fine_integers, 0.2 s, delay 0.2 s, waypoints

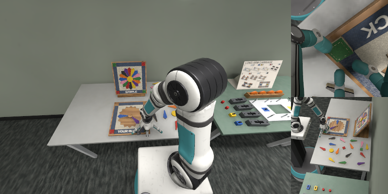R 341 154 36, 0 -1 -100, 100 -2 0, 42, tips 0 -30 133, 112 -36 130, 17 23 133, -17 23 132, -112 -36 130. Base. Camera 19 184 797, 66 -4 -75, -5 -100 0
34134,15423,3594,22355,21957,-76,4206,0,-3010,13274,11172,-3627,13000,1659,2296,13251,-1680,2322,13249,-11171,-3626,12977,0,0,0

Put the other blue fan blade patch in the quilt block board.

37004,11531,5941,25580,18119,-109,4088,0,-2789,13275,11299,-3661,12968,1559,2196,13251,-1580,2221,13249,-11271,-3626,12977,9,-46,3
